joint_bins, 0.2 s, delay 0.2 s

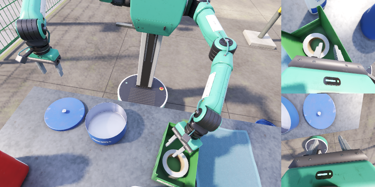R joints 115 52 -121 81 -73 82 -157, 659 -428 219, 0 1 -100, 0 -100 -1, 70. L joints 87 15 -99 33 -65 59 -40, 880 161 110, 29 -38 -88, -78 -62 1, 39. Torso joints 695. Camera 1125 0 755, -62 -1 -78, -14 99 9

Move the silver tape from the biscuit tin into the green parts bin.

128 128 128 128 128 128 128 161 142 147 125 168 122 128 152 147 128
